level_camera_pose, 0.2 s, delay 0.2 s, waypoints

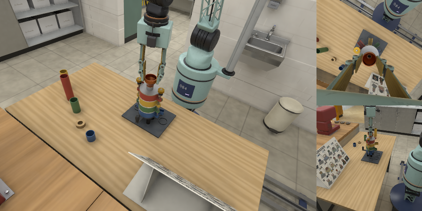R 21 473 665, 1 100 0, 98 -1 -21, 56. Base. Camera 774, 8 70 71, 99 -11 0
R505618416501600500598499479056 B500500500

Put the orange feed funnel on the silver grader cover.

R505618416500600500598500479070 B500501500
